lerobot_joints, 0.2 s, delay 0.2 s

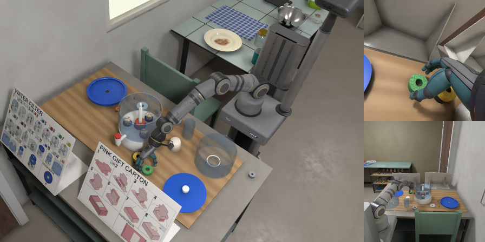R joints 27 63 13 58 11 22 -2, 686 -163 44, 14 30 -94, 91 -42 0, 61, tips 13 2 105, 20 76 105, 5 76 106. Torso joints 490. Base. Camera 1317 350 1317, -57 -34 -75, -61 78 11
{"j1.pos": 27.2, "j2.pos": 62.6, "j3.pos": 12.9, "j4.pos": 58.4, "j5.pos": 10.9, "j6.pos": 21.6, "j7.pos": -2.5, "grip.pos": 76, "thumb_x.pos": 12.7, "thumb_y.pos": 2.4, "thumb_z.pos": 104.6, "index_x.pos": 20.0, "index_y.pos": 75.7, "index_z.pos": 105.5, "middle_x.pos": 5.3, "middle_y.pos": 76.3, "middle_z.pos": 105.6, "t1.pos": 489.6, "forward.pos": 0.0, "left.pos": 0.0, "turn_left.pos": 0.0}

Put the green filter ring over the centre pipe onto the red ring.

{"j1.pos": 27.4, "j2.pos": 65.1, "j3.pos": 13.4, "j4.pos": 57.6, "j5.pos": 10.9, "j6.pos": 20.0, "j7.pos": -3.4, "grip.pos": 76, "thumb_x.pos": 12.8, "thumb_y.pos": 2.5, "thumb_z.pos": 104.6, "index_x.pos": 20.0, "index_y.pos": 75.7, "index_z.pos": 105.4, "middle_x.pos": 5.3, "middle_y.pos": 76.5, "middle_z.pos": 105.6, "t1.pos": 489.6, "forward.pos": 0.1, "left.pos": 0.0, "turn_left.pos": 0.0}
